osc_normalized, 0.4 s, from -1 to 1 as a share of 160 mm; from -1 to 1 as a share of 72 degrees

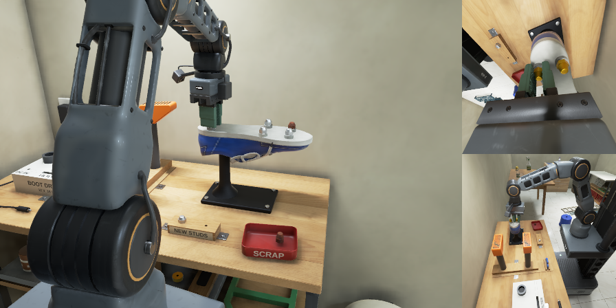R 525 83 952, -1 0 -100, 100 -6 -1, 15. Base. Camera -196 -277 1203, 85 36 -39, 39 -92 -1

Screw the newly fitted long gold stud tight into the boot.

[0.000, -0.001, -0.002, -0.007, -0.001, -0.388, 1.00, 0.000, 0.000, 0.000]
